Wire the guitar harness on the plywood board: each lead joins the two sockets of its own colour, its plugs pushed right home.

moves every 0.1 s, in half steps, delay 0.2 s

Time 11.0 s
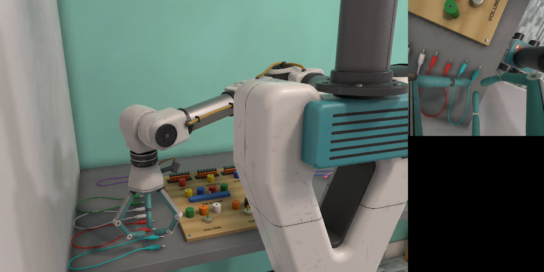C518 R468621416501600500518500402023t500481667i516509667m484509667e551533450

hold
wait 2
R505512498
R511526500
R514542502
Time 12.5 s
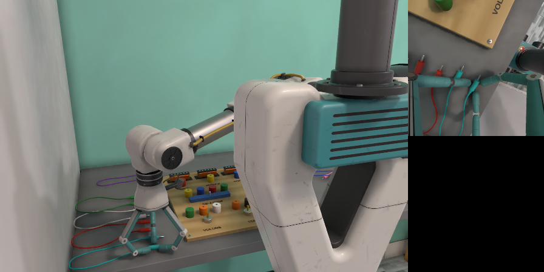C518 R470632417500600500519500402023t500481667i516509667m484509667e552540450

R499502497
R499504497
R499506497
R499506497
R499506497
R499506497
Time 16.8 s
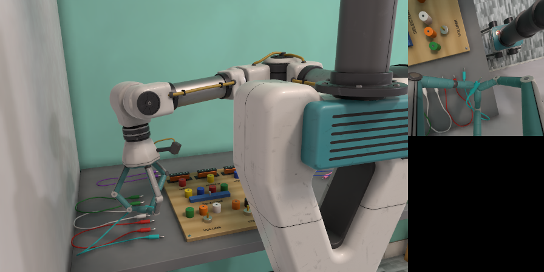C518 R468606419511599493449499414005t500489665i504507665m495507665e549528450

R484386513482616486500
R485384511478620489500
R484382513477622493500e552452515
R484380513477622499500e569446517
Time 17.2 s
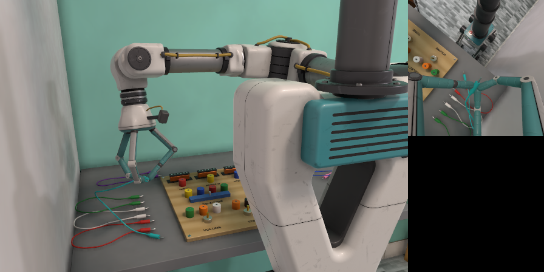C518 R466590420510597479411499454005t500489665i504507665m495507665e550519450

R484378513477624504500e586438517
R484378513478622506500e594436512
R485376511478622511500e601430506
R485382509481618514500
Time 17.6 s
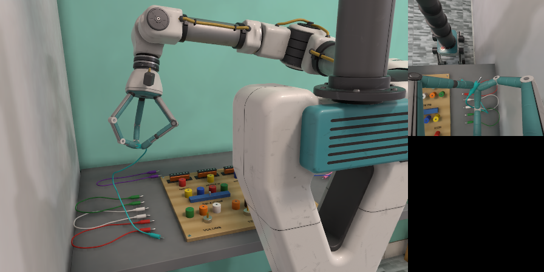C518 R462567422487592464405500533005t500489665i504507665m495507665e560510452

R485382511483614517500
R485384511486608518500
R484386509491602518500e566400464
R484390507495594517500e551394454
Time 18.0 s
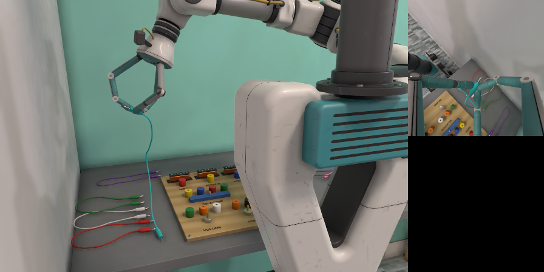C518 R458549425461588472441499581005t500489665i504507665m495507665e577497452

R485392505497588518500e535394445
R487398506498578516500e523404442
R489404506498568514500
R491410505500554511500
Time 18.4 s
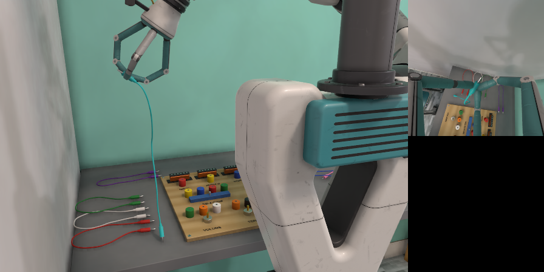C518 R454528429441581500500500600005t500489665i504507665m495507665e586480445

R496416505503542508500t500513494i490487491m512488490
R508422507502528505500
R523430512501518503500
R545438518e544486487
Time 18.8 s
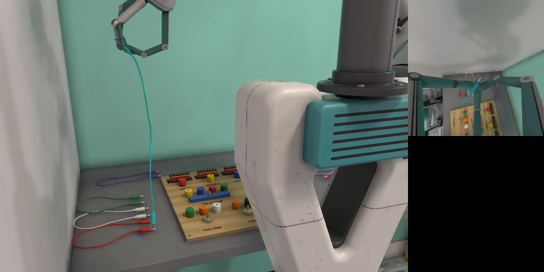C518 R453512432439577519530500595005t500489665i504507665m495506665e586466436

R563448525e563496493
R585458534
R603468544
R625480555
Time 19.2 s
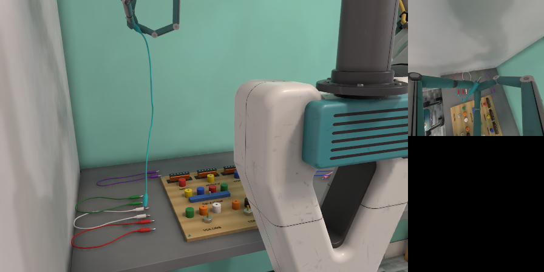C518 R461502436440577523536501593005t500488666i505506665m495506665e592463432

R644488565501500498500e635550503
R667494572e652562492
R686496579e661574481
R708498588e667592470
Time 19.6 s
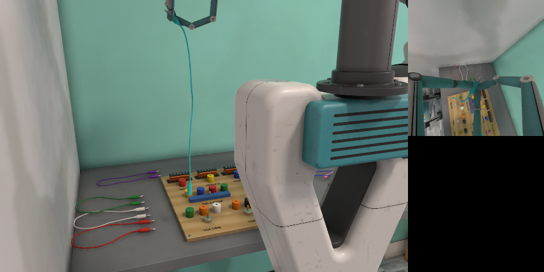C518 R483499446440576523536501593005t500488666i505506665m495506665e611468433

R724500597e661602459
R737498602e651606447
R743498604e631598438
R733500600e606590441
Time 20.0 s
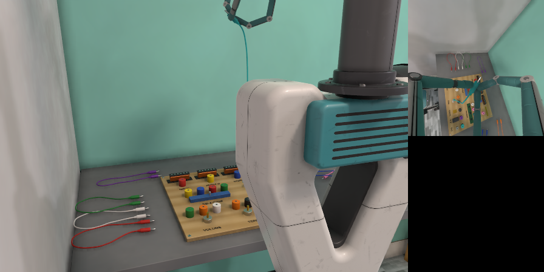C518 R519499461439576523536500593005t500488666i505506665m495506665e639482429

R720500595e579572448
R698500586e555554460
R680496579e539540468
R658496568e526528478
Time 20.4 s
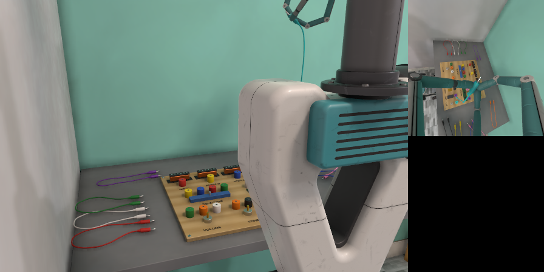C518 R559499479439576523535501594005t500488666i505506665m495506665e658498419

R639498561e517520485
R618510550e513516490
R598524541
R576550531
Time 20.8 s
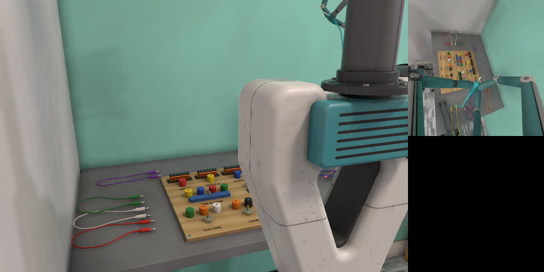C518 R586499490439576522535501594005t500488666i505506665m495506665e664503414

R558578523
R536614512500500496500t500514492i490486491m511488489
R516640504497496490500
R496648494493492480500
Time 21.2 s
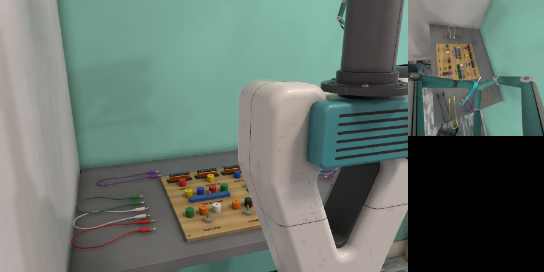C518 R598507496440576523536500593005t500488666i505506665m495506665e667508412

R482642486490486470500
R471624480487480458500e487500521
R465610475487476447500e474486539
R463596474487474441500e461478553
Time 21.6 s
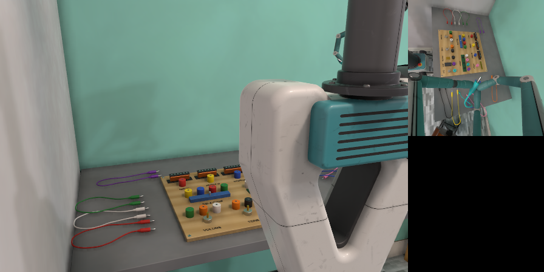C518 R600531496446582518532500595005t500488666i504506665m495506665e670516409

R461592474489474437500e451478562
R462590476490472438500e445482566
R460586475493472437500e441484567
R461584474496472436500e436486567
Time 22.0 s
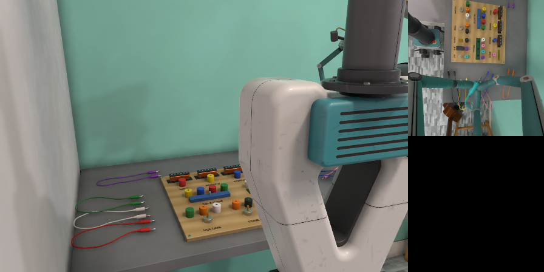C518 R596551491473596505518500598005t500488666i504506665m495506665e664512417

R461584474498472435500e429488569
R461586474502472436500t500515492i491487492m511488489e426492567
R461586474504472437500e417488566
R461588474508472438500e410480563
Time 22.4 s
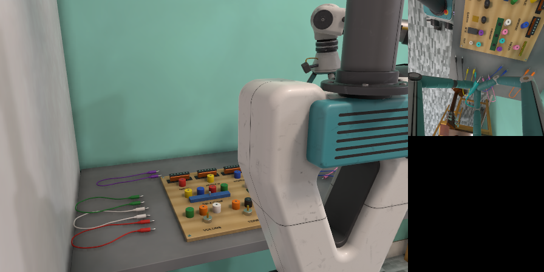C518 R592568487515599500499500600005t500488666i504506665m495506665e653509429

R463590474509472439500e393468563
R463596474511474440500e380466562
R467602476512474442500e367486563
R471616480513478451500e377520558
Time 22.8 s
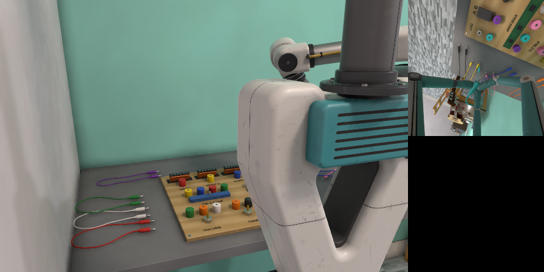C518 R588583484549587508483500599005t500488666i504506665m495506665e638506440

R478630485510482463500
R487634488506490479500
R494628493504494491500
R498600495
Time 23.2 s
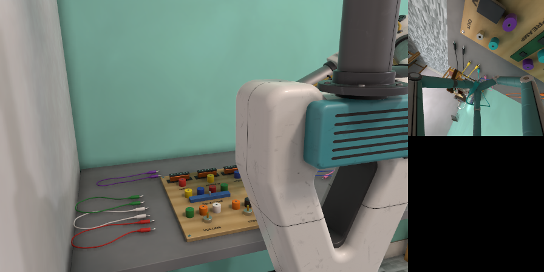C518 R585599482568570520472501596005t500488666i504506665m495506665e616507451

R500568496
R500536496e492518503
Re497506501
hold
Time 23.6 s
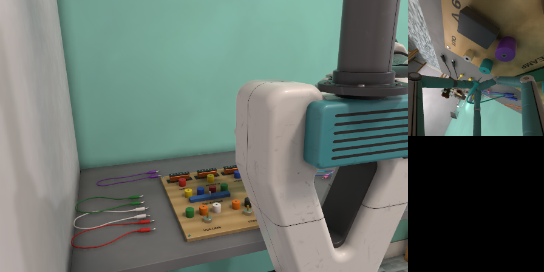C518 R585618481571567522470501595005t500488666i504506665m495506665e609518455

hold
hold
hold
Ri492486493m510487490
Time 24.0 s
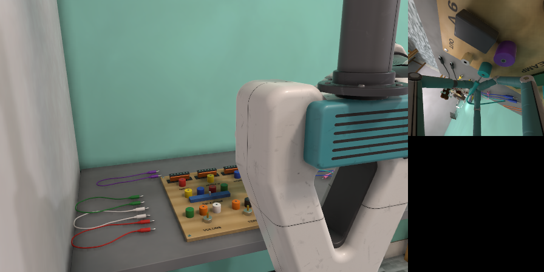C518 R585620481571567522469500595005t500488666i504506665m495506665e608519455

hold
hold
hold
hold
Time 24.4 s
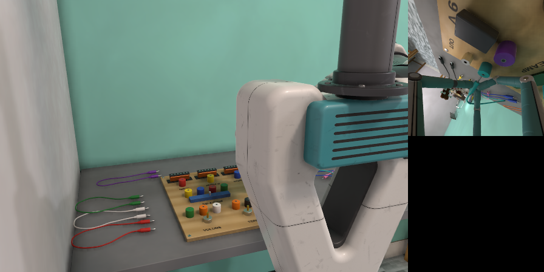C518 R585620481571567522469500595005t500488666i504506665m495506665e608519455

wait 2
R493494495
R490492494
R485494494
R487500495
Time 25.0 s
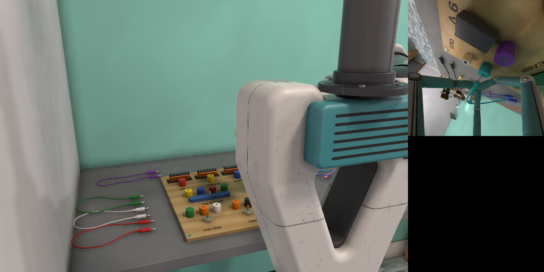C518 R584620481571567522469500595005t500488666i504506665m495506665e608519455

R489504496
R491506494
R491506494
R491506494
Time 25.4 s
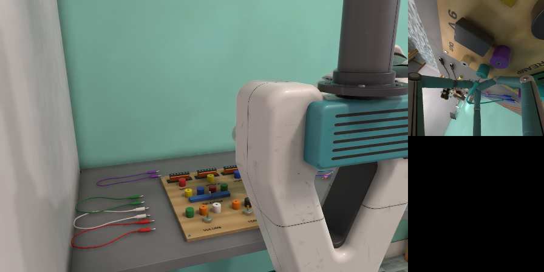C518 R582620481571567522469500595005t500488666i504506665m495506665e607519455

R491502494
R490500494499500502500
R487498495499500504500
R487496495498500506500
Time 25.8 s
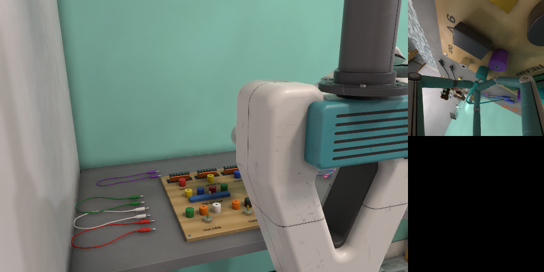C518 R582621480571567522470500595005t500488666i504506665m495505665e606520455

R485496494497500507500
R485496494499500508500t500516491i489490490m513491490
R483496493498500510500
R485496494499500508500
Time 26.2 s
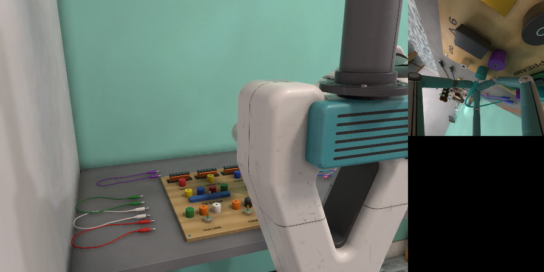C518 R581620480568570521470501595005t500488666i503506665m494505665e607519455

R487498495496500509500
R487498495497500507500
R487500495497500507500
R489500496498500506500
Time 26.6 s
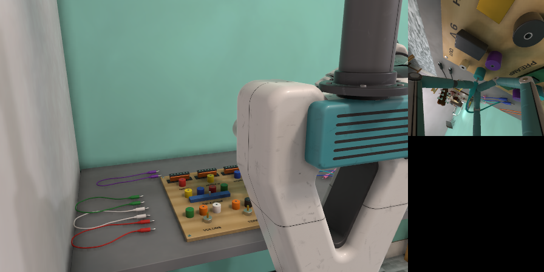C518 R578620479564574520470500595005t500489665i502507665m494506666e609519455

R491502494498500506500
hold
R495504496t500514493i491488491
R497508497t500515492i490488490m515489490
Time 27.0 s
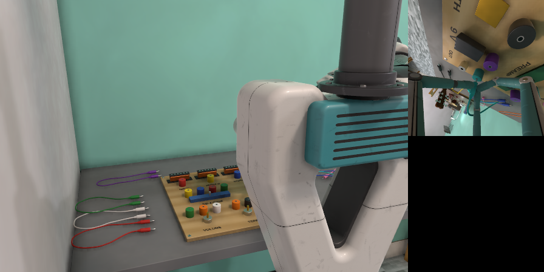C518 R577620479562576519470500595005t500489665i502507665m494506666e610519454

R499510497
hold
R503504497
hold
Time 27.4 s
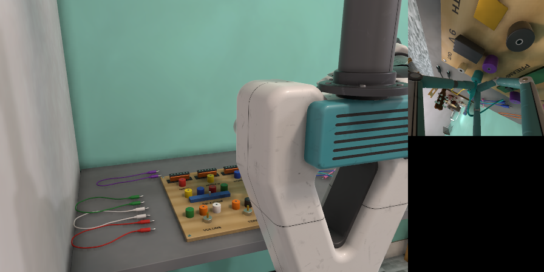C518 R577622479561577519470501595005t500490665i502507665m493506666e610519454

hold
hold
R501502498
hold
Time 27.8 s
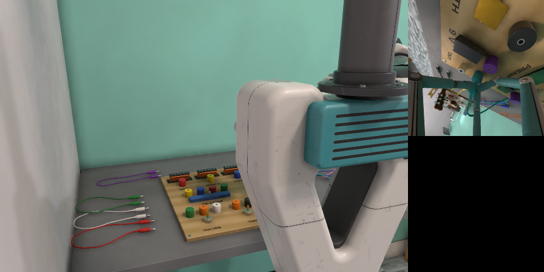C518 R577622479561577519470501595005t500490664i502507665m493506666e611519454

hold
hold
hold
hold
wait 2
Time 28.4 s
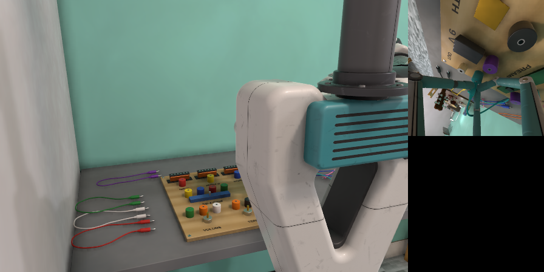C518 R577622479561577519470501595005t500490664i502507665m493506666e611519454

hold
hold
hold
hold
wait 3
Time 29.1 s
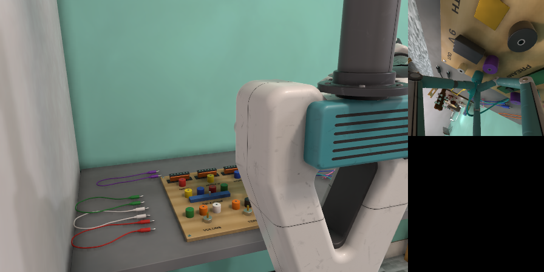C518 R577622479561577519470501595005t500490664i502507665m493506666e611520454

hold
hold
R499498497
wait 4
R499498497
